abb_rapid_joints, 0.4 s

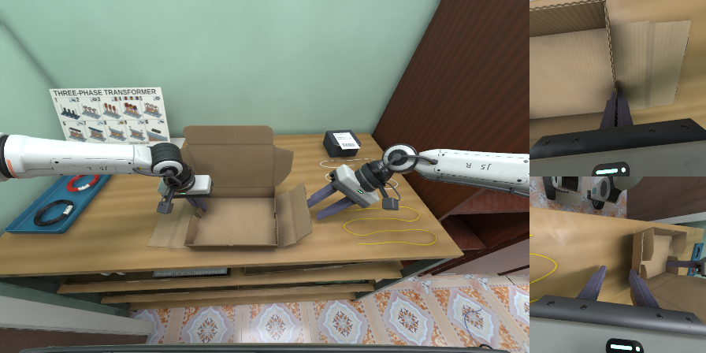R joints 93 56 -116 102 -57 45 -147, 441 -148 60, -1 60 -80, 14 80 59, 56. L joints 96 43 -119 105 -102 60 -112, 482 213 17, 18 0 -98, -4 100 -1, 2. Torso joints 399. Base. Head 0 47. Camera 148 -1 528, 68 0 -73, 0 -100 0
T_ROB_R: MoveAbsJ [93.0,55.8,-115.5,101.9,-57.2,45.3,-146.8], vmax, fine, tool0;
T_ROB_R: g_MoveTo 55.6;
T_ROB_L: MoveAbsJ [96.2,43.1,-119.4,104.7,-102.3,59.9,-112.1], vmax, fine, tool0;
T_ROB_L: g_MoveTo 2.3;
Set_torso [399.3];
Set_base [0.0,0.0,0.0];
Set_head [0.1,47.1];

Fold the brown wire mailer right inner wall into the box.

T_ROB_R: MoveAbsJ [86.4,53.0,-110.1,101.3,-49.5,39.9,-150.3], vmax, fine, tool0;
T_ROB_R: g_MoveTo 56.0;
T_ROB_L: MoveAbsJ [94.6,42.5,-120.3,103.6,-104.0,58.7,-111.1], vmax, fine, tool0;
T_ROB_L: g_MoveTo 0.0;
Set_torso [403.3];
Set_head [0.1,46.9];
